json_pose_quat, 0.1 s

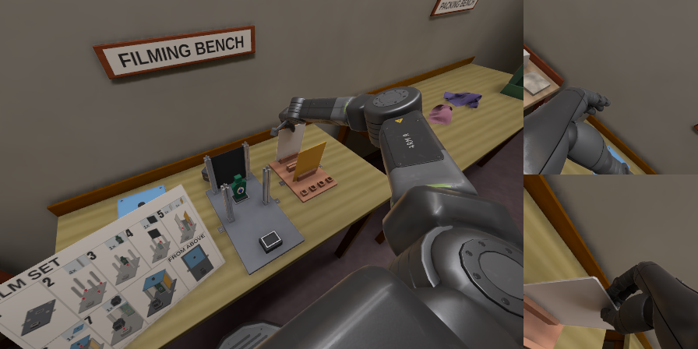R 640 -545 193, 8 -50 -86, 100 0 9, 0, tips 15 40 124, 24 52 125, 4 53 125, -9 40 60, -21 40 54. L 455 385 495, 59 -73 -34, -74 -66 12, 96, tips 15 12 123, 21 -106 124, 4 -106 125, -13 -107 122, -28 -104 102. Base. Head -31 46. Camera 62 -42 696, 59 -36 -72, -52 -85 0
{"right": {"position": [0.640, -0.545, 0.193], "rotation": [0.214, 0.692, 0.673, -0.150], "gripper": 0.000, "thumb": [0.015, 0.040, 0.124], "index": [0.024, 0.052, 0.125], "middle": [0.004, 0.053, 0.125], "ring": [-0.009, 0.040, 0.060], "little": [-0.021, 0.040, 0.054]}, "left": {"position": [0.455, 0.385, 0.495], "rotation": [0.279, 0.760, -0.304, 0.502], "gripper": 0.096, "thumb": [0.015, 0.012, 0.123], "index": [0.021, -0.106, 0.124], "middle": [0.004, -0.106, 0.125], "ring": [-0.013, -0.107, 0.122], "little": [-0.028, -0.104, 0.102]}, "base": [0.000, 0.000, 0.000], "head": [-0.546, 0.804]}

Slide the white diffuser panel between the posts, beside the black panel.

{"right": {"position": [0.639, -0.545, 0.225], "thumb": [0.017, 0.059, 0.116], "index": [0.021, 0.044, 0.121], "middle": [0.005, 0.042, 0.120], "ring": [-0.009, 0.040, 0.058], "little": [-0.021, 0.040, 0.053]}, "left": {"rotation": [0.280, 0.760, -0.304, 0.503]}}
